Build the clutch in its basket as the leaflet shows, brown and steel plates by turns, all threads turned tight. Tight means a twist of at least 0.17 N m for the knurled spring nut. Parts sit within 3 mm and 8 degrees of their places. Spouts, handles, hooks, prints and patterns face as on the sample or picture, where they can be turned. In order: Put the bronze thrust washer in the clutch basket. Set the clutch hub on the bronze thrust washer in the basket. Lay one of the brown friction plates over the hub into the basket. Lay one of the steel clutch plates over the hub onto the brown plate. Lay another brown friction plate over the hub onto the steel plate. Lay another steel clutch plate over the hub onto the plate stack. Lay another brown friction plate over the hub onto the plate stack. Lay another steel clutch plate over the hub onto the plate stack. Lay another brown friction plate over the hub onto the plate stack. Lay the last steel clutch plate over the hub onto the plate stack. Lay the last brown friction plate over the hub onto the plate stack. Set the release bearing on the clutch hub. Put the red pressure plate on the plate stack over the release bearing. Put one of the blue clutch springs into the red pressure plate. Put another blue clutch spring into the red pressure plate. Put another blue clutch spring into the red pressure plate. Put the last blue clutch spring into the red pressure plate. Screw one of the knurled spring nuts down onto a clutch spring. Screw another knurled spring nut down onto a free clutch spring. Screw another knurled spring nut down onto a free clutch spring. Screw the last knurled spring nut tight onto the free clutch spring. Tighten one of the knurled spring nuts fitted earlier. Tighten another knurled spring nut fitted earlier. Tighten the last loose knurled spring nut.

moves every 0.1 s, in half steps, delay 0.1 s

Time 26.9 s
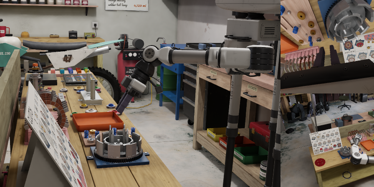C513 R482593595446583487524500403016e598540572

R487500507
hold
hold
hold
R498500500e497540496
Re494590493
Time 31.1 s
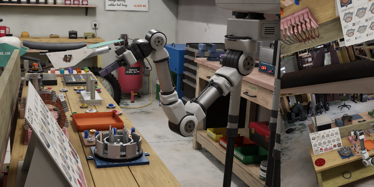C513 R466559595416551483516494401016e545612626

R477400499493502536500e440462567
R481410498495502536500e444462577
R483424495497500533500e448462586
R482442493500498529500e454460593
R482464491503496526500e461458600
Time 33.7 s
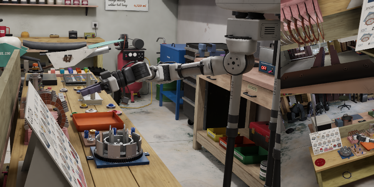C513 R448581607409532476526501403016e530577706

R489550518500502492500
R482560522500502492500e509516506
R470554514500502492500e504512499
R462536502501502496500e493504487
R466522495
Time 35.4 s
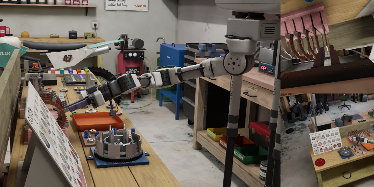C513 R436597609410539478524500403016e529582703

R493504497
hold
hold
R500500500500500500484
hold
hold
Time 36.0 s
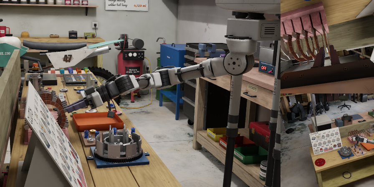C513 R434598608410539478524500403016e529582701

hold
hold
hold
R500492502
R500482500
R500458500e493472504
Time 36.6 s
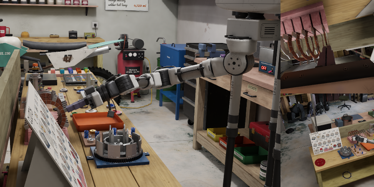C513 R434597608410539478524500403001e529582702

R504440497e491462506
R511434496505498503500e491458506
R523446491512496508500e490460500
R538472484523496512500
R549494480529494514500
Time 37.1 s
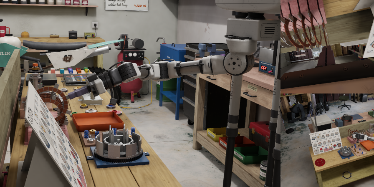C513 R437584607410537479525506403001e527573702

R558508474534492517500
R560510473536492517500
R562512473536492517500e489474486
R560512473536492517500
R560512473536492517500
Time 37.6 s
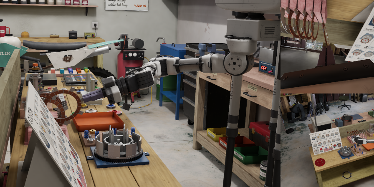C513 R452586601406530483528538412001e525568701

R562512473536492517500
R562512473536492517500e484470471
R562512473537494519500
R561510471537494519500
R561512471536492517500
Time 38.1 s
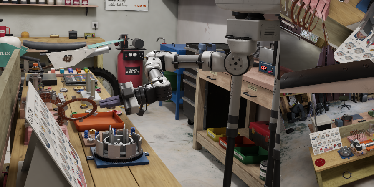C513 R468588594403520485525568431001e521561694

R560512473536492517500
R562512473536492517500e485476446
R561512471536492517500e482474440
R561512471536492517500e486478440
R561514471536494517500e487482435
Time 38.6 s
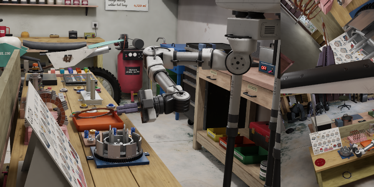C513 R484592587402510482517589458001e517555681

R561510471536494517500
R563512471536492517500
R560512473536492517500
R554514475531494514500
R545518479525496511500
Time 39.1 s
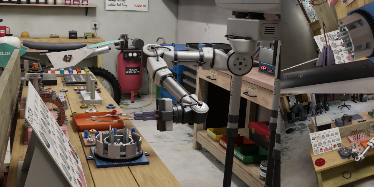C513 R499594580403502478504599490001e515552664

R528518486516496507500
R513514493507498505500
hold
R500504500
R498500500500500500500
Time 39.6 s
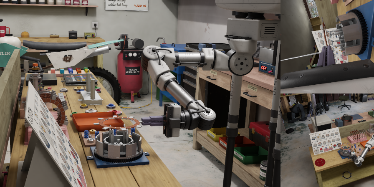C513 R504598578403499476500600499001e515553656

R500500500
hold
hold
R500508500e501502494
R500520500e499506494
R500536500
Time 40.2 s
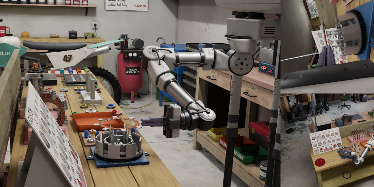C513 R504599578403500476500600499001e515553656

R500550500
R500550498e502546498
R500544498e503552505
R500534500e503548514
R500528502e503538514
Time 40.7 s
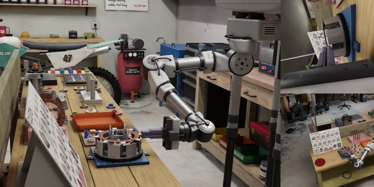C513 R504610577403500476500600499001e515562654

R500526500e504534509
R500526500e504532509
R498526500e504532511
R500522500e506534511
R500518500e506530511
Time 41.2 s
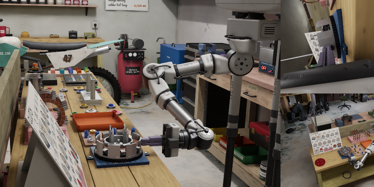C513 R504617578403500476500600499001e516572657

R500512500e504522511
Re503512505
hold
hold
R500500500500500500510
R500500500500500500506
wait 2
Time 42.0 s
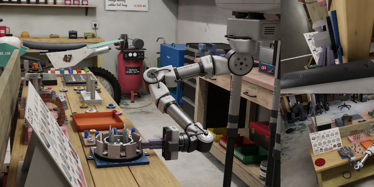C513 R504619578403500476500600499001e517576659

hold
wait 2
R504500501e501508506
R509500502e504518511
R517500505e508530519
R526494509e511536522
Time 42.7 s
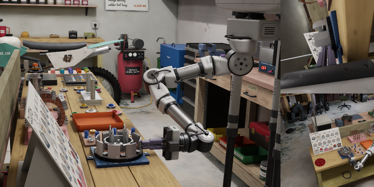C513 R505619578403500476500600499005e518578660

R531476514e513538532
R530450516e513536544
R516424519e516534560
R503410524498500500511e522536569
R482418532489502496500e530542578
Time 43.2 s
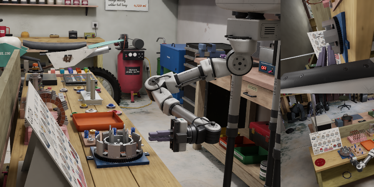C513 R512610581403500476500600500005e521587669

R465442540482506491500e541554579
R446468548474508485500e549554580
R436484554470510482500e546538574
R430494557468512482500e540524567
R432496557467512480500e537518560
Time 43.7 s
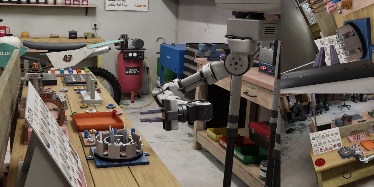C513 R502597591402506481510598483016e531599689

R432496555465512481500e536516554
R432494555465512481500
R432496555467512480500
R434496554467510480500
R434496554467510480500
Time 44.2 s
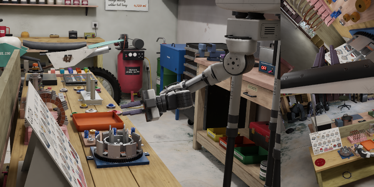C513 R484595605403519488522586454016e540603701

R434494554467512480500
R433494552467512480500e518508517
R433496552467512480500e513504516
R434494554467510480500
R434494554467510480500
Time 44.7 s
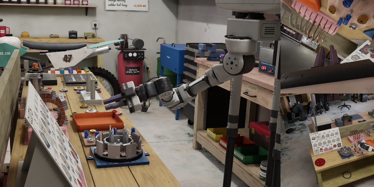C513 R467594619406533490530564429016e546606707

R433494552467512480500
R433496552467512480500
R435496552467512480500e495490503
R435494552467510480500e491486504
R433492551467512480500e486484501
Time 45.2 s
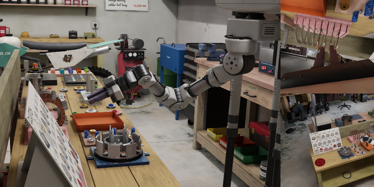C513 R450593632412546488531535412016e547606707

R435494550467512480500e483484497
R436496546470510482500e481480496
R437502540472508485500e482482493
R441512522482506491500e481486488
R448522507491504496500e483490485
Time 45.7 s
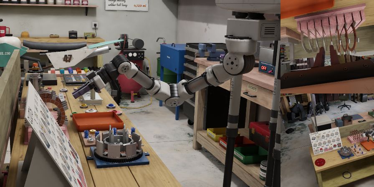C513 R433593644419556481526505403016e542602707

R462522495498502498500
R477514497
R489506498500500500500
hold
hold
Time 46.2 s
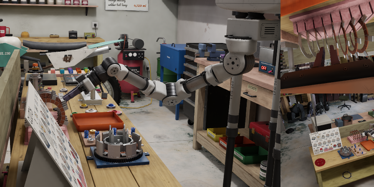C513 R425597645420557481524500403016e539600704

hold
hold
R498502498
R495504497
R489508496
R487510497498500500500
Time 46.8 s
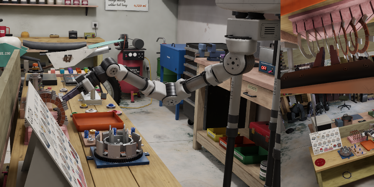C513 R424597644420557480524500403016e539600703

R485512495
R485512495
R487510495500500502500
R491506498
hold
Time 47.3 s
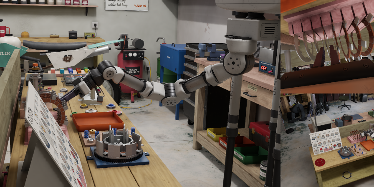C513 R421600643420556480524500403016e538600701

R498500500
R500500500500500500484
R500500500
hold
hold
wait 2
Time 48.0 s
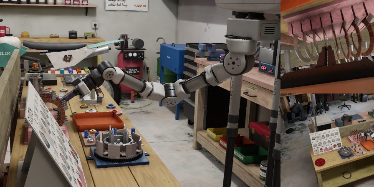C513 R420600643420556480524500403001e538600701

hold
hold
R500492500
R500482500
R502460500
R506446501
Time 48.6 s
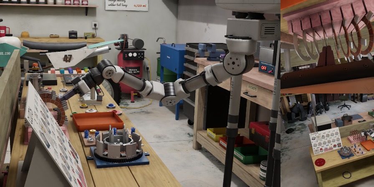C513 R420598643420556480524500403001e537599701

R526440507499498504500e502486520
R549446512500498508500e523504532
R578464521499498515500e549532541
R597478525499498516500
R608488529499498516500
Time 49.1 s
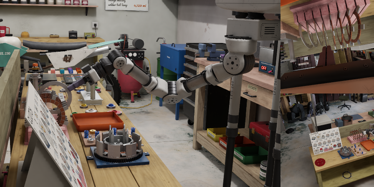C513 R432586646416551479525501403001e541599707

R607488525502498518500e583564528
R601490516504496518500e580556520
R590492502509494516500e566546511
R573498477519492514500e541530502
R556504454527490513500e516512497
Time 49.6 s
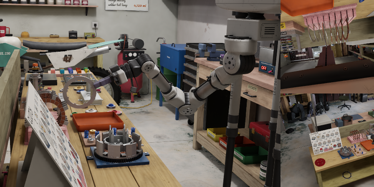C513 R457583650411539478528509404001e560614713

R542508438533490514500e495500497
R539508433535488513500e485494495
R539508429535488513500e478490494
R537506429535488513500
R537508429535488513500
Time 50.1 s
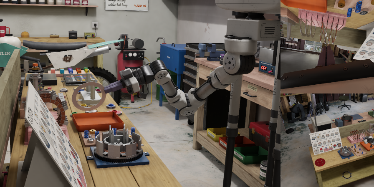C513 R468584634408535480534539414001e560614712

R537508431535488511500
R537506431535488511500e458476486
R539506431535488513500e454470483
R539506431535486513500
R537508431535486513500
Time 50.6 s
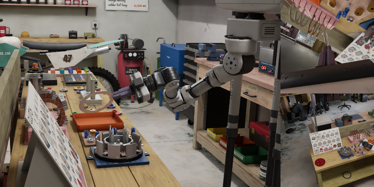C513 R477586617407531481536567435001e550609708

R537506431535488513500
R537506429535488513500
R537506429535488513500e445464450
R537508431535488513500e448462445
R539506431533488514500e451464443
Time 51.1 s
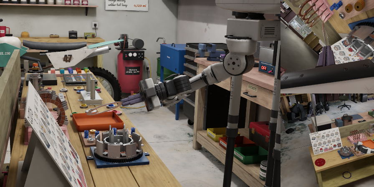C513 R487588599406526479532587463001e537601699

R539506429533488514500e454466434
R539506429535488511500e457466429
R537508431535488511500e462468426
R533510440531490512500e471472437
R527514452524492509500
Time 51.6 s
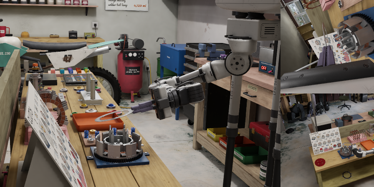C513 R496590582405523477525597495001e525592682

R516514470515494505500
R507512486
R502508498
R500504500500500502500
R500500500
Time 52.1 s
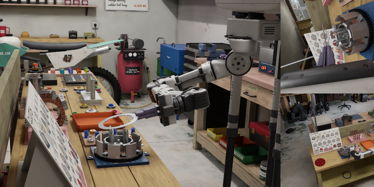C513 R500593576405522476522598505001e523590674

hold
hold
hold
R500508500
R500518500498500500500
R500530500
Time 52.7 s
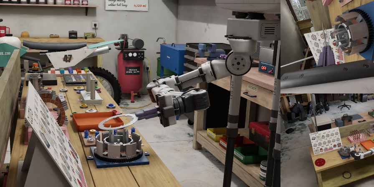C513 R500594576405522476521598505001e523590674

R502538502
R502538502498500502500
R502534500
R500528500
R500526500
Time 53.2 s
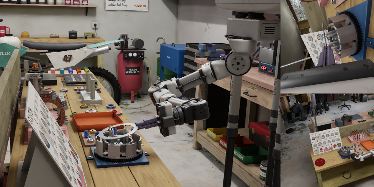C513 R500602576405520476520598504001e525594676

R500524500e502504500
R500524500e502502498
R500518500
R500512500
R500506500
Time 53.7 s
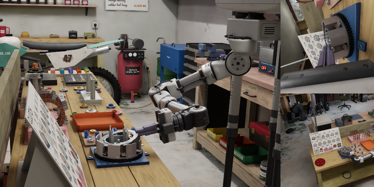C513 R500608576405520476520598504001e526596676

hold
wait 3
R500498500500500500510
R500498500500500500506
hold
R500500500
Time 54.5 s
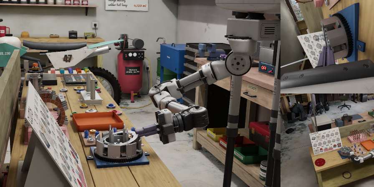C513 R500609576405521476521598504001e526596676

hold
hold
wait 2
R502500502
R507498503
R511498504
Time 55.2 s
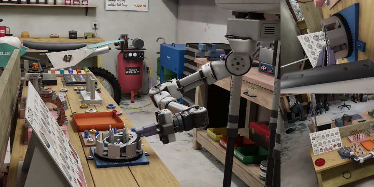C513 R500609576405521476520598504004e526596676

R515496505
R524490509
R528480517
R520466529498502498500
R504456538491504496512
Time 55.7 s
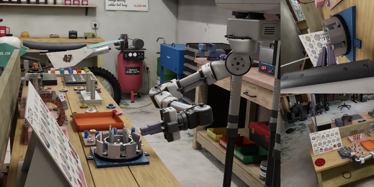C513 R505606578405521476520598504004e526596677

R482460540482506493500
R463474538474510491500
R450486535467512488500e522514547
R446492534465512487500
R446492534465512487500
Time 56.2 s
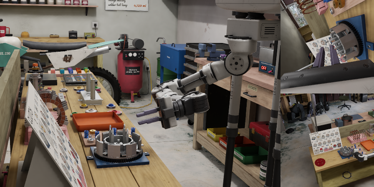C513 R499598588405523478526595485016e530598687

R446492534465512487500
R446492534463512489500
R446494534463512489500
R448494533465512487500
R447494531465512487500
